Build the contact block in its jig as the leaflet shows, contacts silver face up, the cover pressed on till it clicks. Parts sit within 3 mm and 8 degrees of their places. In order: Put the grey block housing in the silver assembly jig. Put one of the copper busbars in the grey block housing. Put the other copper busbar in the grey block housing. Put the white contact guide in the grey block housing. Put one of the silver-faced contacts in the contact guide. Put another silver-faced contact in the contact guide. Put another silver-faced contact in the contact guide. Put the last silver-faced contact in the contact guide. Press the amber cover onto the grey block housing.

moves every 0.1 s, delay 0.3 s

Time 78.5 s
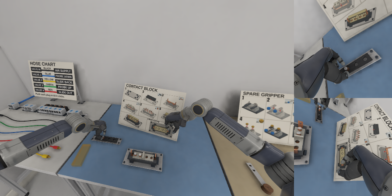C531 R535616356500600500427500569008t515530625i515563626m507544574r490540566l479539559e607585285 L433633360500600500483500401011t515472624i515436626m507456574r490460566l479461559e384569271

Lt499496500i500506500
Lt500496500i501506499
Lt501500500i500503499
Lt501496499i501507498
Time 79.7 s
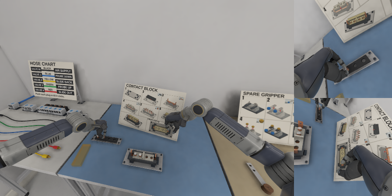C531 R535616356500600500427500569008t515530625i515563626m507544574r490540566l479539559e607585285 L437629359500600500483500401002t515467624i516445626m507456570r490460562l479461556e384567271

L560487483m500500497r500499497l500499498e523493529
L560489482e529493532
L560490481501500499500e534494532
L559489479m500499498r499499499l500499499
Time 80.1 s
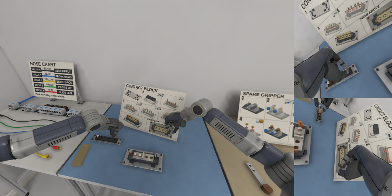C531 R535617356500600500427500569008t515530625i515563626m507544574r490540566l479539559e607585285 L459622354500600501482501402002t515467624i516445626m507456566r490460559l479460553e389563279

L556490474
L548492465e536494523
L538498457r500498499l500499499
L523514463501500500500
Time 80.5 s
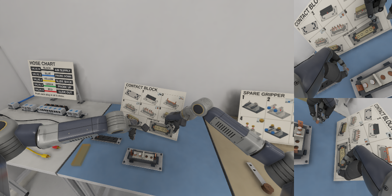C531 R535615356500600500427500569008t515530625i515563626m507544574r490540566l479539559e607584285 L486616345501600502482502402002t515467624i516445626m507455564r490459557l479459552e403559293

L510529475
L502526488
L500515495e502506501
hold
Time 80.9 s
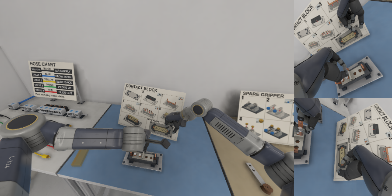C531 R534616356500600500427500569008t515530625i515563626m507544574r490540566l479539559e606585285 L500620330501600503482503402002t515467624i516445626m507455563r490457556l478458551e415560301

L499501499
hold
hold
hold
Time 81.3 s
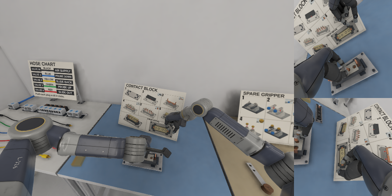C531 R535616356500600500427500569008t515530625i515563626m507544574r490540566l479539559e607585285 L500626328501600503482503402002t515467624i516445626m507455563r490457556l478458551e417564302

L500499499
L500500500
L500503501
L500506501499500500500
L500506500
L500506499
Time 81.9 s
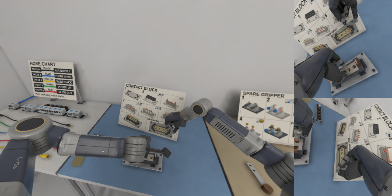C531 R534616356500600500427500569008t515530625i515563626m507544574r490540566l479539559e606585285 L500626328501600503482503402002t515467624i516445626m507455563r490457556l478458551e417564302

L500506498
L499505498
hold
hold
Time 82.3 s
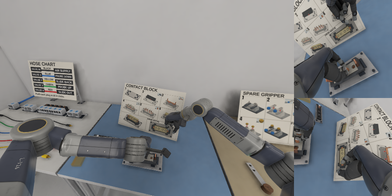C531 R534616356500600500427500569008t515530625i515563626m507544574r490540566l479539559e606585285 L500629329501600502482502402002t515467624i516445626m507455563r490457556l478458551e417566302

hold
hold
hold
hold
L499500499
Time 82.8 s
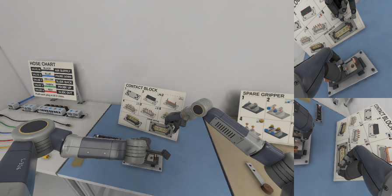C531 R534616356500600500427500569008t515530625i515563626m507544574r490540566l479539559e606585285 L500631329501600502482502402002t515467624i516445626m507455563r490457556l478458551e417567302

hold
L499499499
hold
Lt500492498i501509497
L499500499t500497499i500503499
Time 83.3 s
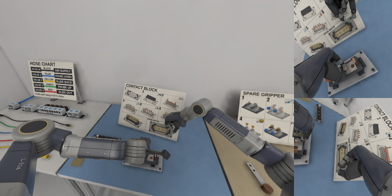C531 R534616356500600500427500569008t515530625i515563626m507544574r490540566l479539559e606585285 L500631329501600502482502402002t515467624i516445626m507455563r490457556l478458551e417567302

L499501499t500501500i500499500
Lt500502500i500498500
L500500499t500503500i500497500
Lt500504500i499495500
L500499499t500511500i499484499m500502503r500502504l500502503
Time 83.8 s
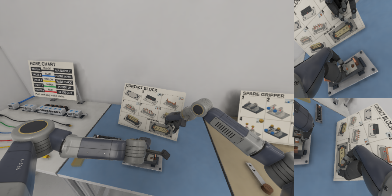C531 R534616356500600500427500569008t515530625i515563626m507544574r490540566l479539559e606585285 L500631329501600502482502402004t515469624i516445626m507455563r490457556l478458551e417567302

L500495499t500513500i499483499m500501504r500501504l500501503
L499491498t500514501i499483499m500501508r500502507l501502506
L498488499t500502500i500497500m500501507l501500504
L494487501t500495501i500503501m499500506r500500504l500500503e494489498
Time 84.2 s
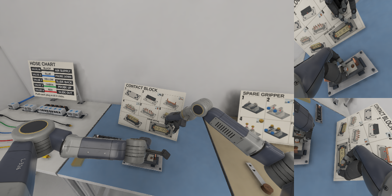C531 R534616356500600500427500569008t515530625i515563626m507544574r490540566l479539559e606585285 L500630329501600502482502402013t515474624i516436625m507456565r490458558l478459552e417567302

Re499499501 L478483509t500493500i500505501r500500502l500500502e478486488
L459481517r500500502e460486477
L445485523m500500501e453488468
L439490525r500500501l500501501e454492463
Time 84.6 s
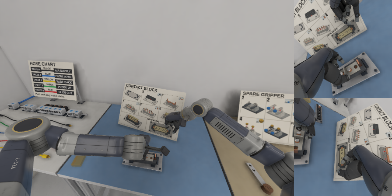C531 R534616356500600500427500569008t515530625i515563626m507544574r490540566l479539559e606585285 L498625330501600502482502402022t515479624i515428625m506457573r490459564l478460557e415564301

L437493527r500500501e460495462
L438495527499500500500e467498464
L438496526l501500501e474499467
L438497526e480500471
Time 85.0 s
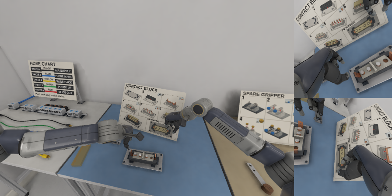C531 R535616356500600500427500569008t515530625i515563626m507544574r490540566l479539559e607585285 L474620340501600502482502402018t515476624i515430625m506457574r490460565l478461559e397559288

L438500526e486505478
L440504526500500501500e490508484
L446515523e494516491
L456524518e497521495
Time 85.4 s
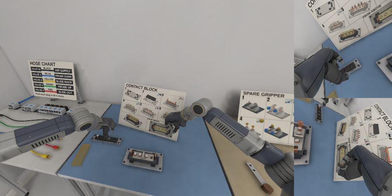C531 R535616356500600500427500569008t515530625i515563626m507544574r490540566l479539559e607584285 L447618352501600501482501402018t515476624i515430625m506457574r490460566l479461560e385557273

L475522510500500500500e500515500
L491515503
L500507500
hold
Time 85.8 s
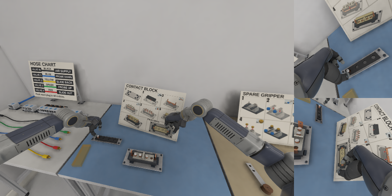C531 R535617356500600500427500569008t515530625i515563626m507544574r490540566l479539559e607585285 L425626362500600500482500402018t515476624i515430625m506457574r490460566l479461560e382564268

hold
hold
L500504498t500497500i500504500
L500509498t500496500i500505500
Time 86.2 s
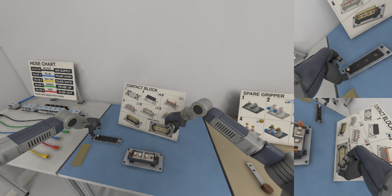C531 R535616356500600500427500569008t515530625i515563626m507544574r490540566l479539559e607585285 L424629362500600500482500402018t515476624i515430625m506457574r490460566l479461560e382566268

L500510499i500505500
L501509499t500496500i500505500
L501506499t500497500i500505500
L500504499t500497500i500506500
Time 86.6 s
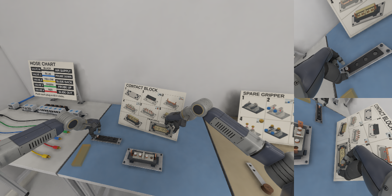C531 R535616356500600500427500569008t515530625i515563626m507544574r490540566l479539559e607585285 L424631362500600500482500402013t515473624i515434626m506457574r490460566l479461560e382567268

Lt500497500i501506500
Lt500497500i501506500
Lt500496500i501506500
Lt500496500
